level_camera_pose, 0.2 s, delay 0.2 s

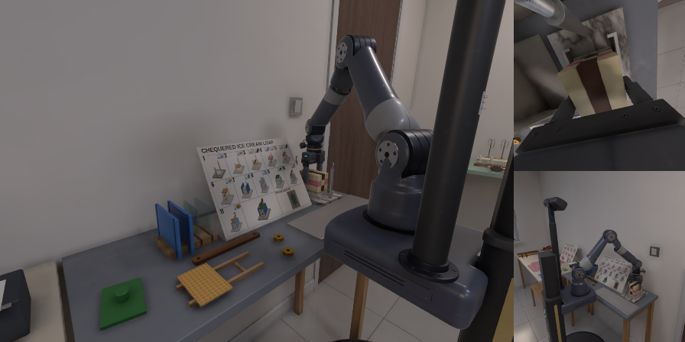R 248 301 1035, 0 100 -1, 75 0 67, 83. Base. Camera 385, 0 25 97, 100 0 0
R562575509500600499575500567083 B500500500

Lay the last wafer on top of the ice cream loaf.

R562568509500600499575500567083
